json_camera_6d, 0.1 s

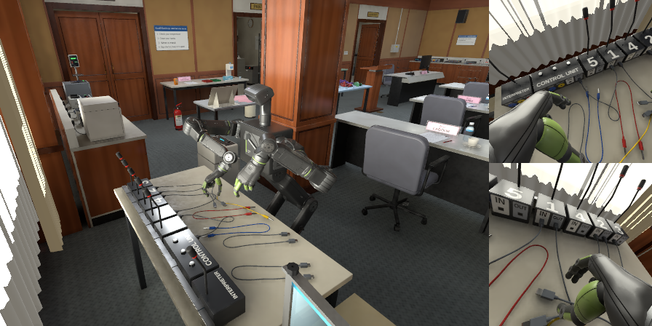R -172 169 1548, 2 97 24, -99 5 -11, 44, tips 15 17 124, 24 76 125, 6 76 125, -10 40 66, -21 39 60. L 12 94 1184, 7 60 79, 76 -54 35, 96, tips 15 12 123, 23 -106 124, 6 -106 125, -10 -40 66, -21 -39 60. Base. Camera 1642, 0 -91 -40
{"right": {"position": [-0.172, 0.169, 1.548], "rotation": [0.116, 0.237, -0.965, -0.993, 0.050, -0.107], "gripper": 0.044, "thumb": [0.015, 0.017, 0.124], "index": [0.024, 0.076, 0.125], "middle": [0.006, 0.076, 0.125], "ring": [-0.010, 0.040, 0.066], "little": [-0.021, 0.039, 0.060]}, "left": {"position": [0.012, 0.094, 1.184], "rotation": [-0.641, -0.581, 0.501, 0.764, -0.545, 0.346], "gripper": 0.096, "thumb": [0.015, 0.012, 0.123], "index": [0.023, -0.106, 0.124], "middle": [0.006, -0.106, 0.125], "ring": [-0.010, -0.040, 0.066], "little": [-0.021, -0.039, 0.060]}, "base": [0.000, 0.000, 0.000]}

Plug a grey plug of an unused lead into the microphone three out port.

{"right": {"position": [-0.164, 0.180, 1.548], "rotation": [0.113, 0.235, -0.965, -0.993, 0.050, -0.104], "gripper": 0.044, "thumb": [0.015, 0.017, 0.124], "index": [0.024, 0.077, 0.125], "middle": [0.007, 0.077, 0.125], "ring": [-0.010, 0.040, 0.066], "little": [-0.021, 0.039, 0.060]}, "left": {"position": [0.012, 0.093, 1.185], "rotation": [-0.641, -0.582, 0.501, 0.764, -0.544, 0.347], "gripper": 0.096, "thumb": [0.015, 0.012, 0.123], "index": [0.023, -0.106, 0.124], "middle": [0.005, -0.106, 0.125], "ring": [-0.010, -0.040, 0.066], "little": [-0.021, -0.039, 0.060]}, "base": [0.000, 0.000, 0.000]}
